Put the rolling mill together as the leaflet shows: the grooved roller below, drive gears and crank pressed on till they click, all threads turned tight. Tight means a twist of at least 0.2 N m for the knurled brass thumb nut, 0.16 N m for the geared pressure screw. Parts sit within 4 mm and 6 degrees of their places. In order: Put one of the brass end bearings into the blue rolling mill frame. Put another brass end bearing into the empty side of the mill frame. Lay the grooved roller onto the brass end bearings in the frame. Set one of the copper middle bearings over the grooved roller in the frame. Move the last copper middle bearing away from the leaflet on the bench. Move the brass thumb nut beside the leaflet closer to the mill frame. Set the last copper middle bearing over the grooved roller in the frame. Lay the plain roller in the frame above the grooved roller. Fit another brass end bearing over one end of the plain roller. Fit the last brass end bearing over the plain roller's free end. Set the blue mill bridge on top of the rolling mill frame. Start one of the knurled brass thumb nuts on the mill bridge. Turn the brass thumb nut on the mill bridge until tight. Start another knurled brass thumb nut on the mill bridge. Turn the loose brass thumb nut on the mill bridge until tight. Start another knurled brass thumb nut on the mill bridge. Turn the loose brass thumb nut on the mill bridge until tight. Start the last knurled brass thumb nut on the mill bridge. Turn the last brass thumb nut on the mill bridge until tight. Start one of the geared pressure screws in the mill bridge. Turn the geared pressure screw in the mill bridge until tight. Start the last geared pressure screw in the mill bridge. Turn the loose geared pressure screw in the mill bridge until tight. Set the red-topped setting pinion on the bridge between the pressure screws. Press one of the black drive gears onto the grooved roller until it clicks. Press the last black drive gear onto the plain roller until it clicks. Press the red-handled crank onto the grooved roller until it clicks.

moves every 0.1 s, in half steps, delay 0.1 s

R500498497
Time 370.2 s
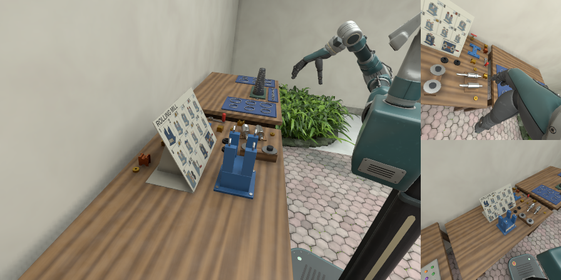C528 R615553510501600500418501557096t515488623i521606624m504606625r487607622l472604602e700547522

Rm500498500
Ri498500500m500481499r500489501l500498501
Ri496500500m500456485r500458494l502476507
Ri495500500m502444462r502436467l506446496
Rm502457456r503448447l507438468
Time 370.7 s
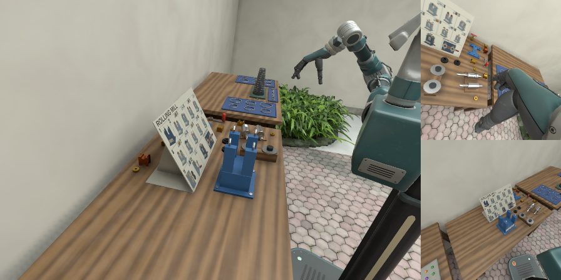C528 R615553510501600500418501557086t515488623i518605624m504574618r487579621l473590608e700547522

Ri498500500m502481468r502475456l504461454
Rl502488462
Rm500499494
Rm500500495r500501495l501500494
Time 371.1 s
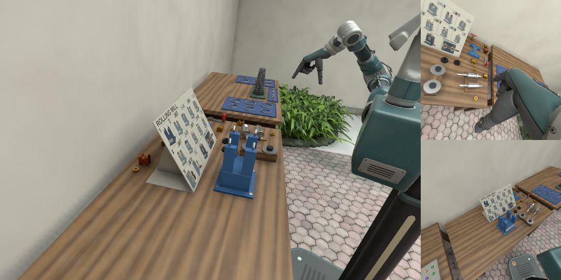C528 R615553510501600500418501557071t515488623i516605624m506544579r490539571l478539563e700547522

Rl500500498 B502498504
B506492513
R500500497 B513483526
B520474540
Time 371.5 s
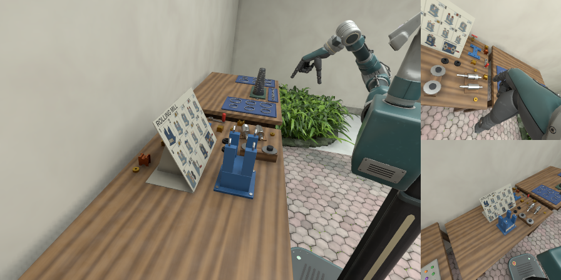C528 R612553511500600500416500554072t515488623i516605624m506544574r490540567l478539560e696548527

B526467552
B531461562
B535457569
B538454574
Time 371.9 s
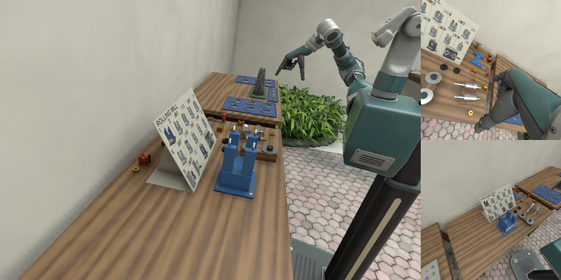C528 R596553521500600500409500542072t515488623i516605624m506544574r490540567l478539560e681548545

R497500497 B540453577
B541452578
B540453577
B537456573
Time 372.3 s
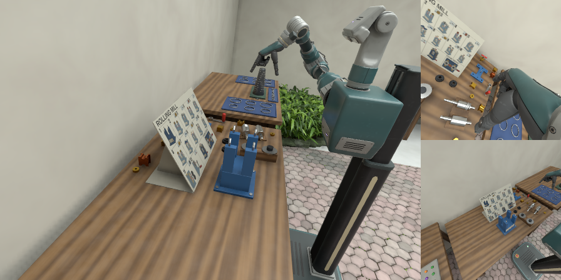C528 R568553531501600500402501521072t515488623i516605624m506544574r490540567l478539560e646547572

B533460566
B528466556
B522472545
B516479533
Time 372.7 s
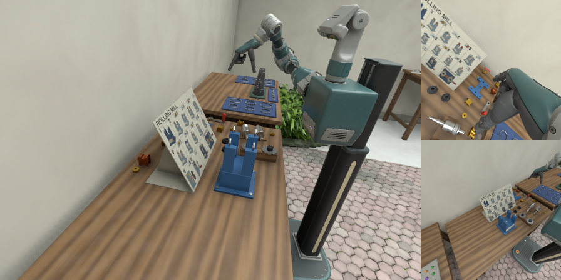C528 R543554533501600500400501503072t515488623i516605624m506544574r490540567l478539560e611547589

B509487520
hold
hold
hold
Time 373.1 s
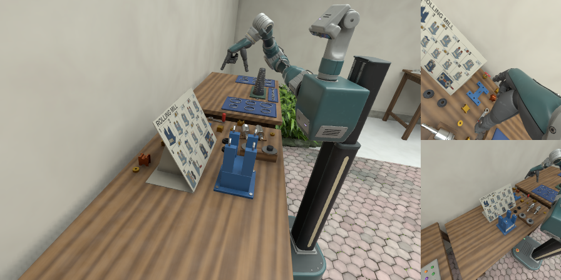C528 R537553533501600500400501498072t515488623i516605624m506544574r490540567l478539560e598547594

hold
hold
hold
hold
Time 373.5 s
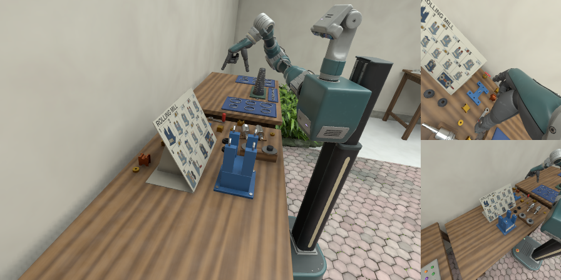C528 R537553533501600500400501498072t515488623i516605624m506544574r490540567l478539560e599547593

hold
R485510508t500501500i500499500
R466522519t500506502i499494502
R443538529t500511501i500489501
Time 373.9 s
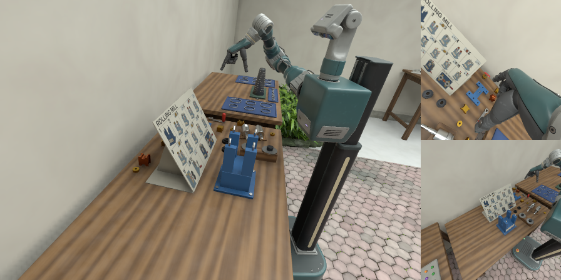C528 R535555535501600500400501498070t515489623i516604624m506544574r490540567l478539560e599548594

R430550532t500515501i500485501
R416562531501498502500t500512500i500488500
R408568525500494503500t500510500i500490500
R405574516500480506500t500512500i500488500
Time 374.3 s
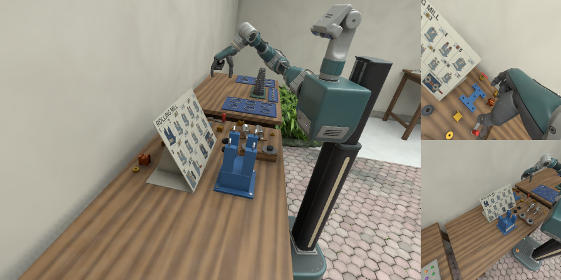C528 R520565541501600500400501497047t515504625i515589625m506544574r490540567l478539560e598551594

R406576508497464508500t500505500i500496500r500500499
R408578498494450511500t501517499i501485499m500500498r500500497l501500498
R410580488495444512500t500501500i500498500m501500500r500500499l501500500e465502491
R412584478495442512500t500502500i500497500
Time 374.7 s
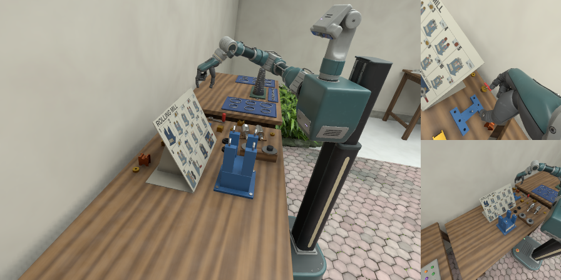C528 R500581542498600496405497470028t516517624i516576625m506544573r490540565l479539559e593553593

R416582467493442514500t499498500m500500501r500500501l500500501
R419584456493444514500
R423580448493444514500
R428580438495442512500
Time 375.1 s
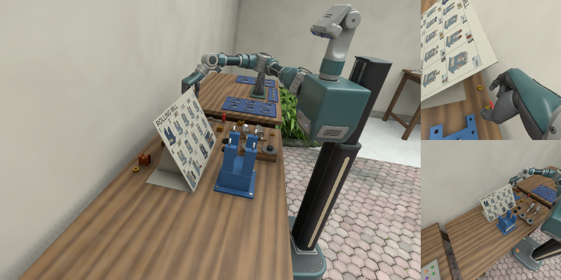C528 R483598535493599490425488436029t515516624i516577625m506544574r490540566l479539560e581554589

R435580432494442511500
R441578424494442511500
R449576420494444511500e404556417
R456570419495446512500e408554407
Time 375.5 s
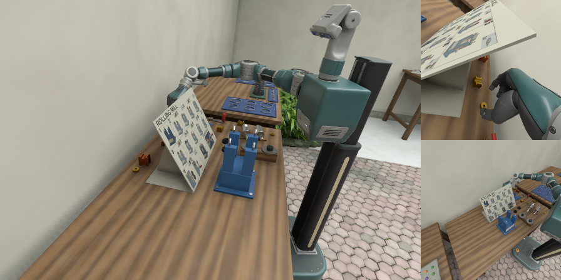C528 R469614521492598481458480412028t515516624i516577625m506544574r490540566l479539560e561563577

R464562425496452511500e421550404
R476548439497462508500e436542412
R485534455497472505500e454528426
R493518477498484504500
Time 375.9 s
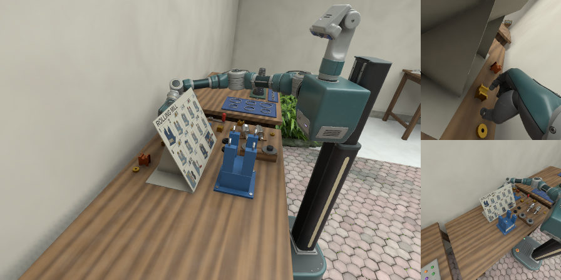C528 R462626507493597475488474404028t515516624i516577625m506544574r490540566l479539560e545573559

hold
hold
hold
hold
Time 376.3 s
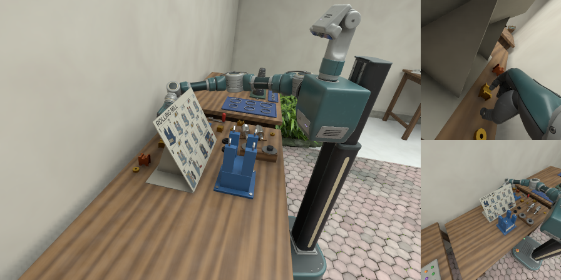C528 R461628506493596474493474404028t515516624i516577625m506544574r490540566l479539560e542574553

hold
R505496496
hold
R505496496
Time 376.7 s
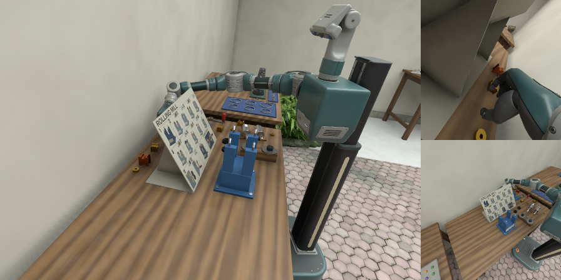C528 R461628505493596474493474404028t515516624i516577625m506544574r490540566l479539560e542574554

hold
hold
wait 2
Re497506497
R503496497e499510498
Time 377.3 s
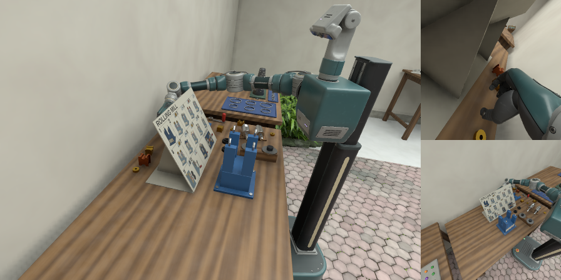C528 R462628505493596474493474404028t515516624i516577625m506544574r490540566l479539560e542574554

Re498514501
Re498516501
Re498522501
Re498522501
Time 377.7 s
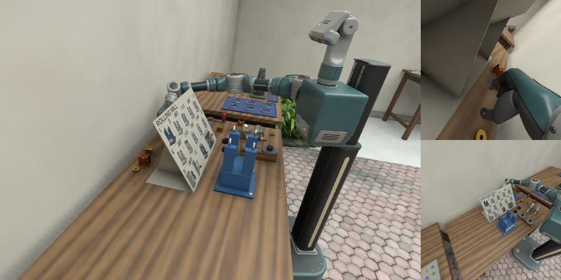C528 R462628505493596475493474404028t515516624i516577625m506544574r490540566l479539560e542576555

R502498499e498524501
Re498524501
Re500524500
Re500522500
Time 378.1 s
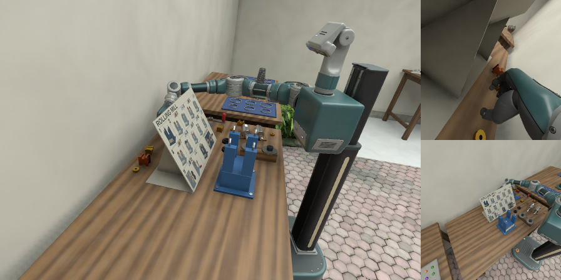C528 R462628505493596475493474404028t515516624i516577625m506544574r490540566l479539560e543581556

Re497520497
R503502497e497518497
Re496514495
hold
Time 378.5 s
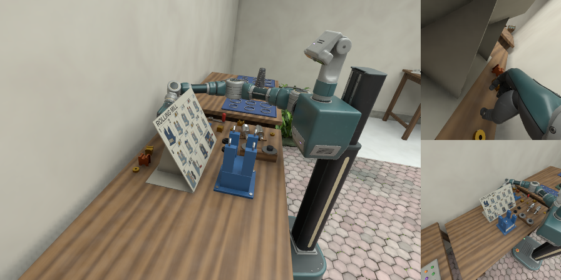C528 R462628505492596475493474404028t515516624i516577625m506544574r490540566l479539560e543584557

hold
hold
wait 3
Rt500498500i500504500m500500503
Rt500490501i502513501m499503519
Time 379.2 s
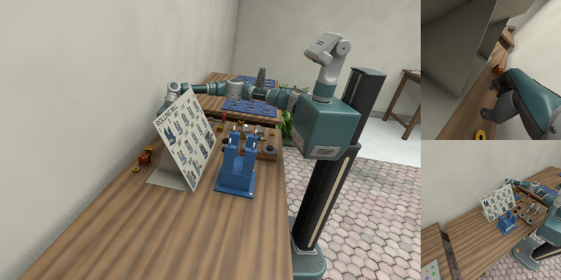C528 R462628505493596475493474404028t515516624i516577625m506544574r490540566l479539560e543585557

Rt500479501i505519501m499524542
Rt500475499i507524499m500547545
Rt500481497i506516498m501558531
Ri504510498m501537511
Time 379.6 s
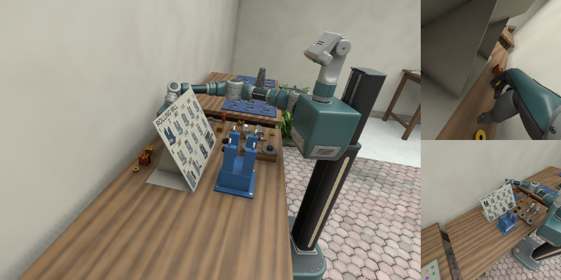C528 R462628505493596475493474404067t515497626i520596626m505563615r490540566l479539560e543585557

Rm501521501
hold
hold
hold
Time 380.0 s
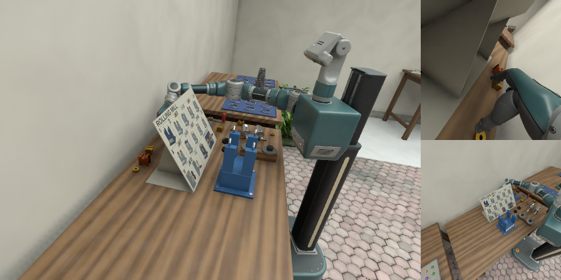C528 R462628505493596475493474404096t515488623i524605625m506604626r490540566l479539560e543585557

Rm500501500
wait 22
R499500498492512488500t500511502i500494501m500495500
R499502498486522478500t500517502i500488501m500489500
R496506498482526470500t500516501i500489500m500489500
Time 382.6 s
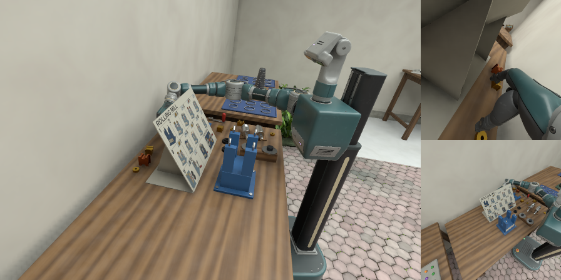C528 R461628505496596472486472405094t515493624i524601626m506604626r490540566l479539560e543586556

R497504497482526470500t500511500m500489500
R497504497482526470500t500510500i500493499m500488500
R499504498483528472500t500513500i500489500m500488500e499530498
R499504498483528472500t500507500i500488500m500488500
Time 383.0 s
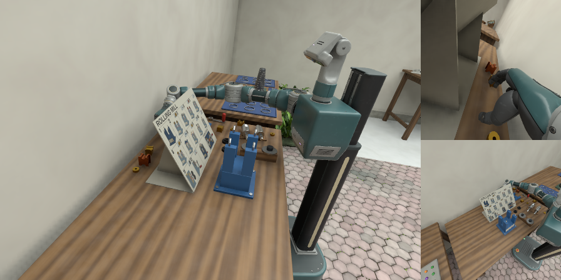C528 R461629504510591460463466414064t515509625i524589625m506588626r490540566l479539560e542589555

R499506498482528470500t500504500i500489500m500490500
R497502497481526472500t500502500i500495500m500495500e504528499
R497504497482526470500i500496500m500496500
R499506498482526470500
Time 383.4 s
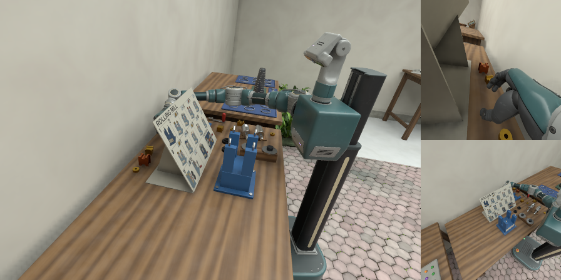C528 R460629504519582446441466427046t515516625i524577625m506578626r490540566l479539560e544594556

R499504498483528472500t501512498i500493499m500492498r500500498l500500498
R498506494485528473500t500503500i500498500m500498500r501500500l501500500e514528509
R492504488486530475500t500499500i500501500m500501500r500500501
R487502479492534478500r500500501l500500501
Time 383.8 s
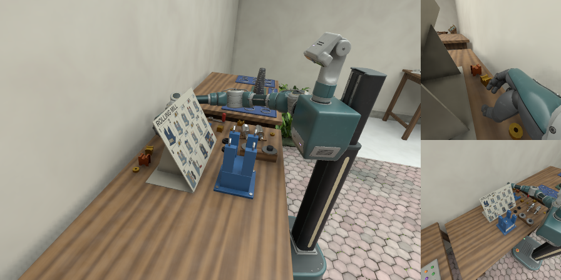C528 R459630503523571433422473444035t515522624i524573625m506573625r490540565l479539559e546599559

R482496473494538481500
R482494470495538483500
R482494470497538481500
R481492469497538481500
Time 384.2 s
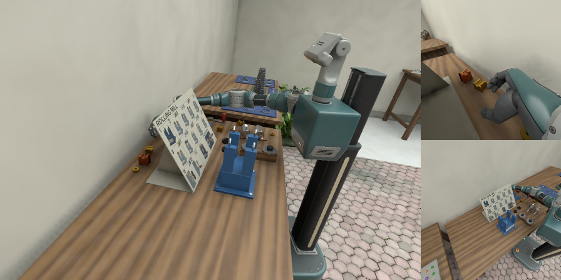C528 R455630497514565425407483468043t515518624i524576625m506576625r490540566l478539560e549600562

R481492469494540481500
R481492469494538481500
R483492472495534483500
R490494479499522490500
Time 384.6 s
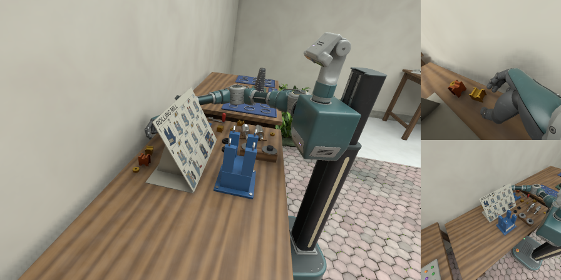C528 R450629491503561421400496494043t515518624i524576625m506576625r490540566l478539560e549594564

hold
R502498499
hold
R502498499500500500500
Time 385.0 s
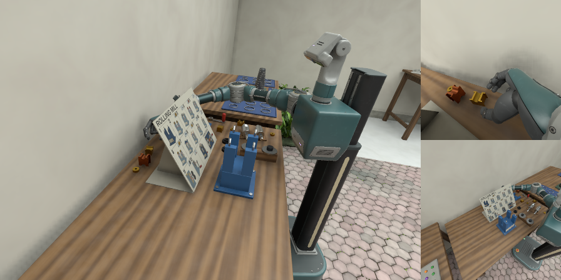C528 R449628490499561421400499501043t515518624i524576625m506576625r490540566l478539560e548590563

hold
R501504492
R495512483
R490522474
R489526470
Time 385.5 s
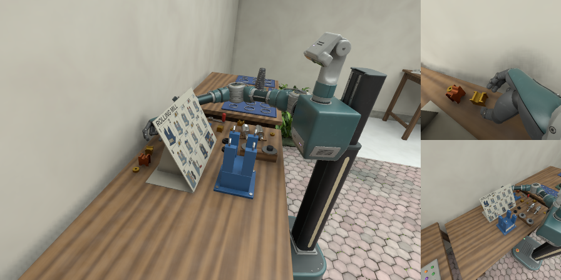C528 R448630488499561421400500501043t515518624i524576625m506576625r490540566l478539560e547591562

R491524471
R496520477502500499500
R498518483
R500518484500500500500
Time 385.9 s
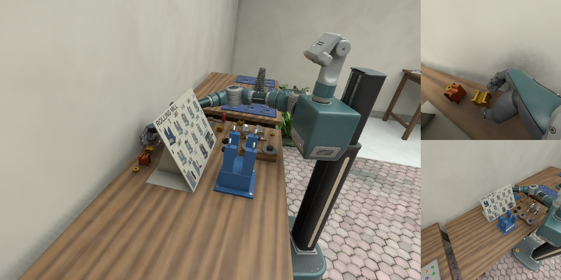C528 R446635483500562421400500501043t515518624i524576625m506576625r490540566l478539560e544594557

R502514487
R502506493
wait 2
Rt500507500i500495500m500494500
Rt500512500i500489500m500489500
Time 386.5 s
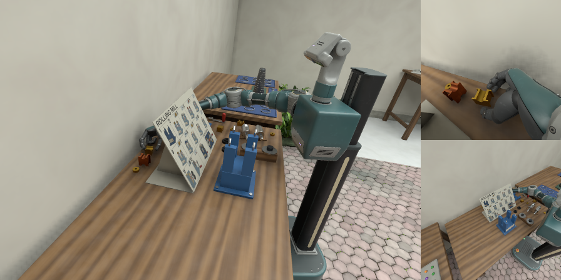C528 R446638481500561421400500501043t515518624i524576625m506576625r490540566l478539560e543596556

R503498500t500513500i500488500m500488500
Rt500503500i500499500m500499500
Rt501509497i499498499m500498498r500500498l501500499
Rt502519493i499494497m499494496r500500497l501500497
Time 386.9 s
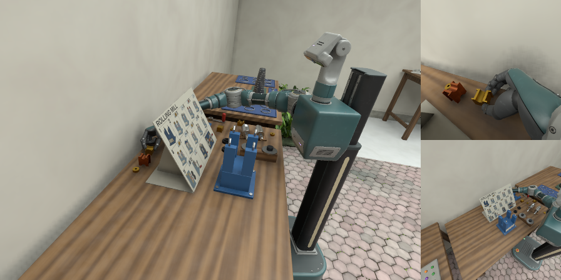C528 R446638481500561421400500501026t515526625i524567626m506567626r490540566l478539560e543596556

Rt502523492i499489497m499489496
Ri499489497m499489496r500500497l501500497
Rt502521493i499487497m500487496r500500497l501500497
hold
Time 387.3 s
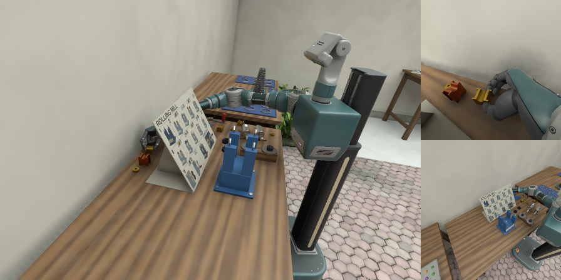C528 R446638481500561421400500501024t515529623i524568625m506568625r490540563l479539557e543596556

Rt503522493r500500497l500500498
Ri498489497l500500498
hold
Rr500501498l500501498
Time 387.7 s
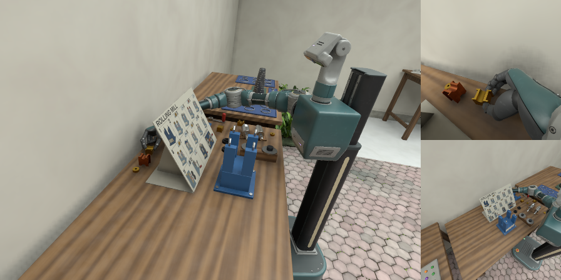C528 R446638482500561421400500501023t515528624i524567625m507567625r490540559l479539554e543596556

hold
hold
R502494499r499501499l500501499e499492498
R502486499e500490500
R502478506e501488504
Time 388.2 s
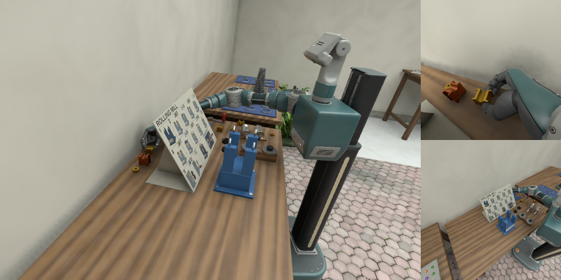C528 R446638481500561421400500501023t515528624i523567625m507567625r490541557l479540552e543595556

R505474514r500501499l500501499
R508470522
R513466524
R515466524
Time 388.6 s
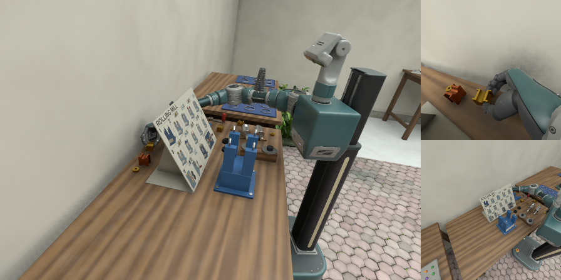C528 R446633484500561421400500501023t515528624i523567625m507567625r490542556l478542551e544592558

R516468521
R512476514
R507486505
hold
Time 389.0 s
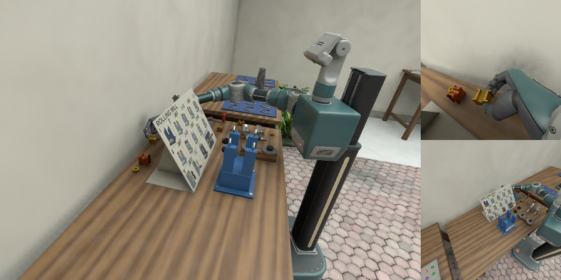C528 R449628489500562421400500501023t515528624i523567625m507567625r490542556l478542551e547589562

hold
R508488515
R512476532
R518464554
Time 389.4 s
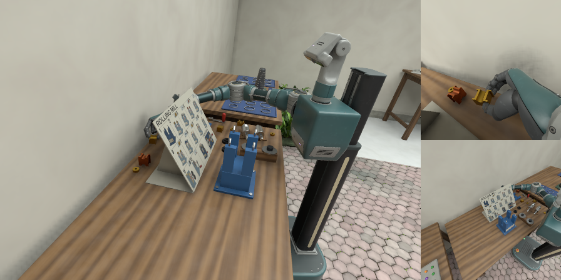C528 R449626491500562421400500501023t515528624i523567625m507567625r490542556l478542551e549588565

R521458564
R523454575
R523450575e533488535
R522444571e529480530
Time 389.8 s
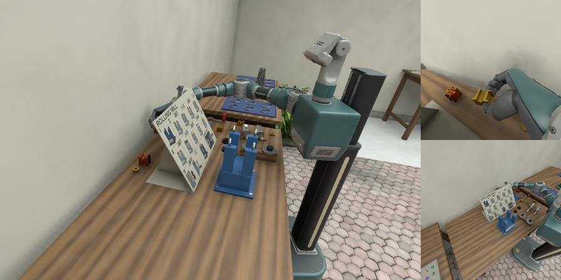C528 R452619503499561421400500501023t515528624i523567625m507567625r490542556l478542551e554587571

R520432562e527476524
R515414545e519472515
R511396528e508462506
R506384510e500458497
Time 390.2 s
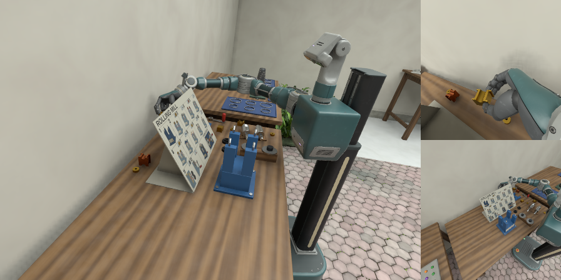C528 R456606516499561421400500501023t515528624i523567625m507567625r490542556l478542551e560581576

R504376502e491454489
R503374497e486452483
R502376499e484452479
R502386499e485454476
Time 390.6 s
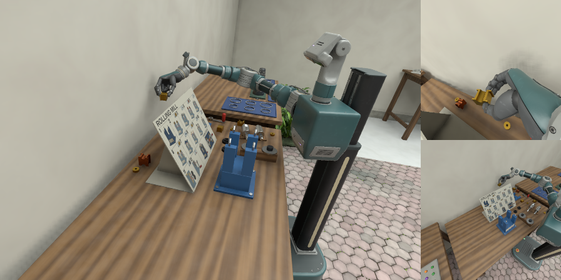C528 R457582518500562421400500500023t515528624i523567625m507567625r490542556l478542551e560572575

R502398496e483458475
R502418496497500500500e486466478
R503440497
R503468500
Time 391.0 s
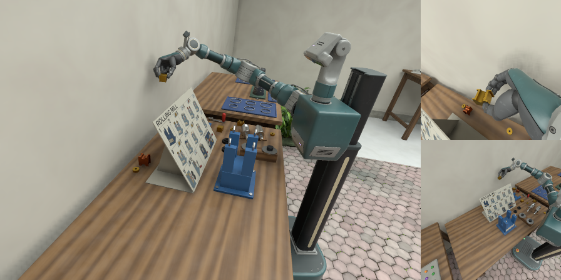C528 R457562517500561421400500500023t515528624i523567625m507567625r490542556l478542551e557563571

hold
hold
hold
hold
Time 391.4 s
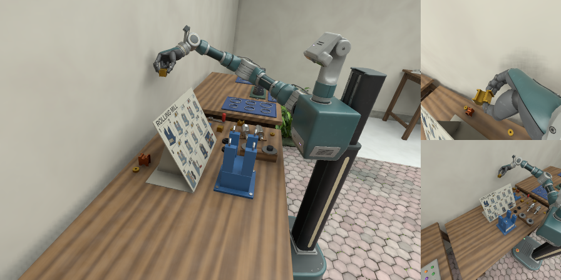C528 R457558518500561421400500500023t515528624i523567625m507567625r490542556l478542551e556561570

hold
R503498497 B499502500
B498506499
B496512497
B494519496
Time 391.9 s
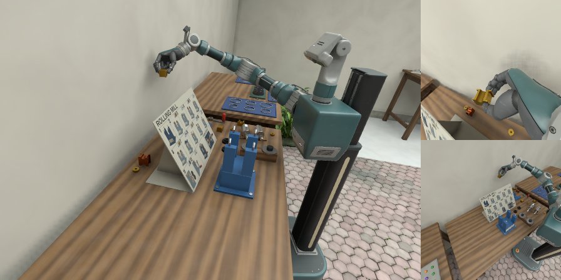C528 R457558517500561421400500500023t515528624i523567625m507567625r490542556l478542551e557561569

B492526495
B490533493
B488538492
B486544491
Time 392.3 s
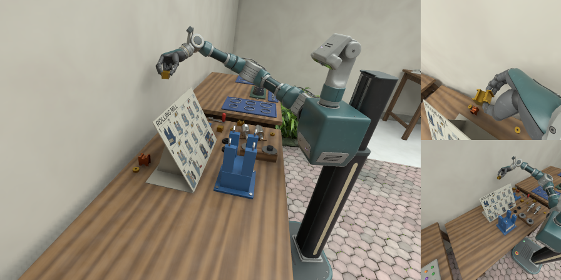C528 R462558509498561421400500502023t515528624i523567625m507567625r490542556l478542551e562561560

Rt501522493r500501499 B484549490
B483554488
B481558487
B480562487
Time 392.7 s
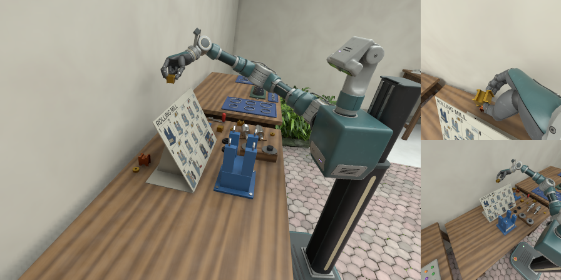C528 R470558493496561421400500505023t514528624i523567625m507567625r490543556l478542550e571561543

B479566486
B479568486
Rt503523493 B478571485
B478572485
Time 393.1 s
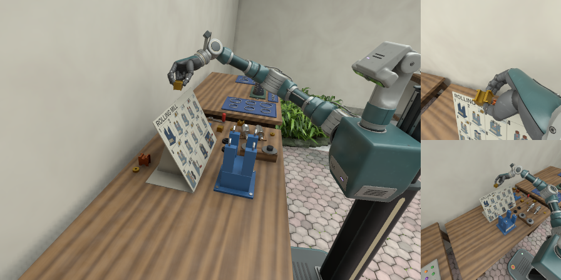C528 R480558473493561421400500509023t514528624i523567625m507567625r490543555l478542550e583561519

B477574484
B477574484
B477574485
B477573485
